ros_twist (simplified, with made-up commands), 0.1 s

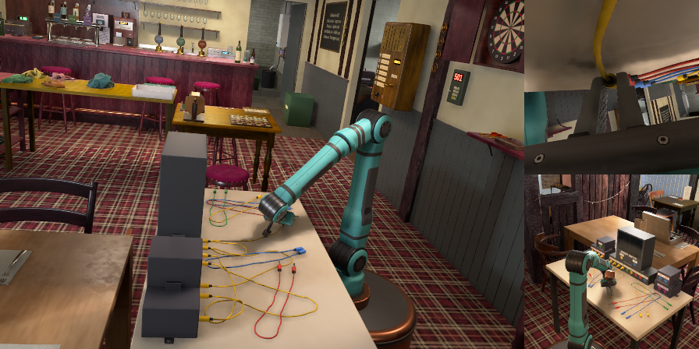R 399 17 24, -50 -64 -59, 79 -61 0, 12. Camera 1056 1527 767, -32 -89 -32, -95 30 12

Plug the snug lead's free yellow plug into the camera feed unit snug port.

twist: {linear: {x: 0.107, y: 0.148, z: 0.121}, angular: {x: 0.21, y: -0.13, z: 0.64}}
gripper: {position: 0.000}
